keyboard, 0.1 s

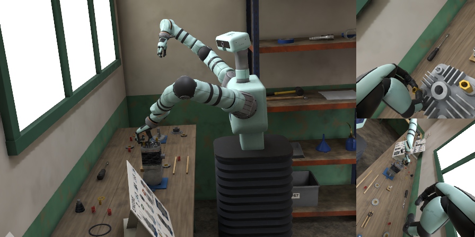R -116 335 2443, -9 100 3, -39 -1 -92, 12, tips 14 22 91, 14 57 92, 6 36 63. L -208 665 1856, 0 100 0, 98 0 -20, 0, tips 17 -30 90, 16 -48 91, 5 -38 53. Base. Camera 886, -2 28 96, 100 7 0

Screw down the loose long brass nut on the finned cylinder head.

L> a1 x1 index 0 -1 0
